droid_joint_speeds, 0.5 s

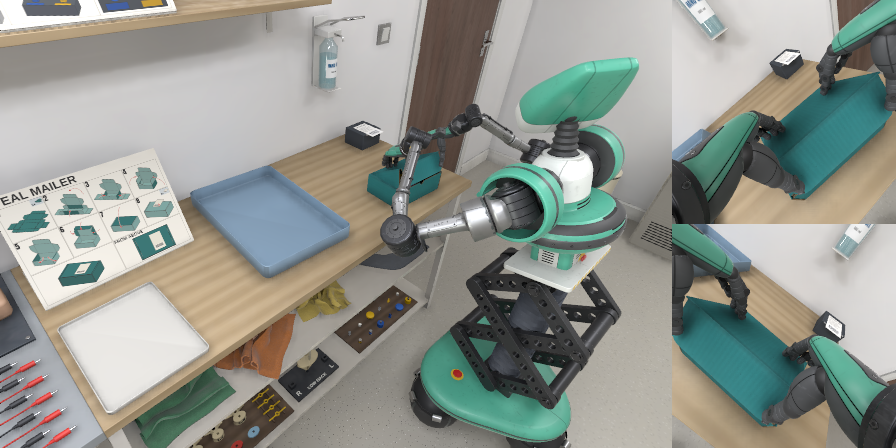R joints 64 38 -43 117 48 -85 45, 538 -71 909, 0 17 -99, 97 25 4, 89, tips 15 -7 124, 21 97 127, 4 97 125, -13 98 122, -27 96 106. L joints 63 39 -41 118 49 -86 44, 535 80 910, -1 -18 -98, -97 25 -3, 84, tips 15 1 126, 21 -97 126, 4 -99 125, -12 -98 121, -28 -98 106. Torso joints 166. Base. Camera -244 1136 1643, 57 -55 -61, -66 -75 5

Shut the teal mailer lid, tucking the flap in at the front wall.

[-0.19, 0.13, 0.05, 0.11, -0.12, 0.36, -0.09, 0.20, 0.000, 0.022, 0.002, 0.000, 0.003, 0.003, 0.000, -0.004, 0.000, 0.000, -0.005, 0.000, 0.002, -0.004, 0.002, -0.20, 0.12, 0.05, 0.12, -0.13, 0.36, -0.08, 0.17, 0.000, 0.018, -0.004, 0.000, -0.007, -0.002, 0.000, -0.004, -0.001, 0.000, 0.003, 0.000, 0.000, 0.002, 0.002, 0.000, 0.000, 0.000, 0.000]
